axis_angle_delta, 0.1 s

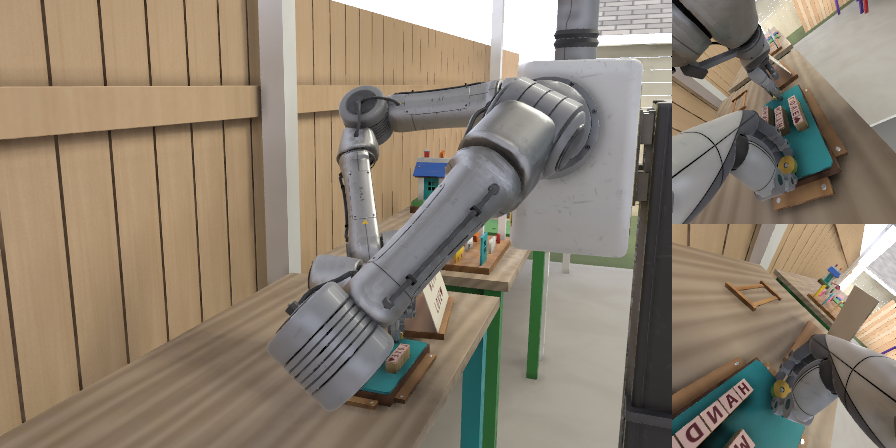R 380 -108 43, 0 0 -100, 29 -96 0, 22, tips 15 31 134, 26 69 135, 6 69 135, -11 44 68. L 379 103 43, 0 0 -100, -21 98 0, 22, tips 15 -31 134, 26 -68 135, 7 -69 135, -11 -43 69. Base. Camera -23 1091 543, 40 -89 -21, -91 -41 -1

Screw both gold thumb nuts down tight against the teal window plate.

right position: -0.1 0.0 0.1; rotation: -0.01 0.01 -1.00 8.1; gripper: 0.6; thumb: 0.1 1.2 -0.3; index: -0.1 -0.7 -0.2; middle: 0.0 -0.7 -0.3; ring: 0.0 0.0 -0.3
left position: 0.0 0.0 0.0; rotation: 0.03 -0.01 -1.00 8.1; gripper: 0.7; thumb: 0.1 -1.4 -0.4; index: -0.1 0.8 -0.3; middle: 0.0 0.7 -0.3; ring: 0.0 0.0 -0.3
base: 0.0 0.0 0.0
